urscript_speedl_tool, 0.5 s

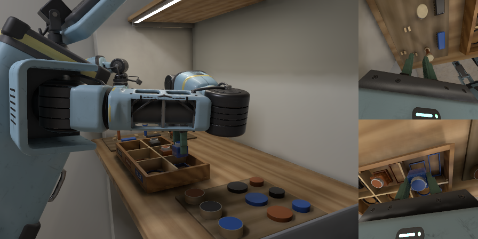R -6 271 879, 0 100 0, 42 0 -91, 41. L -276 204 1299, -1 100 0, -3 0 -100, 24. Base. Camera 358, -1 19 98, 100 4 0

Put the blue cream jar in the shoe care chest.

speedl(in_tool([0.001, 0.000, 0.041, 0.00, 0.00, 0.00]), a=5) # right
rq_move(185) # right
speedl(in_tool([0.000, 0.000, 0.000, 0.00, 0.00, 0.00]), a=5) # left
rq_move(199) # left
set_base([0.000, 0.000, 0.000])
